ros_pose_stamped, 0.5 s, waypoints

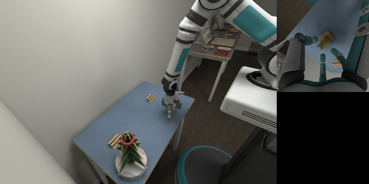R 443 67 68, 3 -34 -94, 100 10 0, 53, tips 0 -35 146, 112 -36 129, 20 28 146, -20 27 147, -112 -37 129. Camera 150 705 702, 55 -58 -61, -75 -66 -5
pose: {position: {x: 0.4426, y: 0.0668, z: 0.0679}, orientation: {x: 0.661, y: 0.730, z: -0.117, w: 0.130}}
gripper: {position: 0.0529}
thumb: {thumb_x: 0.0000, thumb_y: -0.0351, thumb_z: 0.1462}
index: {index_x: 0.1124, index_y: -0.0364, index_z: 0.1292}
middle: {middle_x: 0.0202, middle_y: 0.0278, middle_z: 0.1464}
ring: {ring_x: -0.0198, ring_y: 0.0275, ring_z: 0.1467}
little: {little_x: -0.1125, little_y: -0.0365, little_z: 0.1293}

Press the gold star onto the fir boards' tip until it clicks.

pose: {position: {x: 0.4431, y: 0.0606, z: 0.0505}, orientation: {x: 0.661, y: 0.730, z: -0.117, w: 0.130}}
gripper: {position: 0.0363}
thumb: {thumb_x: 0.0000, thumb_y: -0.0273, thumb_z: 0.1462}
index: {index_x: 0.1123, index_y: -0.0366, index_z: 0.1294}
middle: {middle_x: 0.0147, middle_y: 0.0203, middle_z: 0.1465}
ring: {ring_x: -0.0143, ring_y: 0.0200, ring_z: 0.1468}
little: {little_x: -0.1126, little_y: -0.0364, little_z: 0.1293}
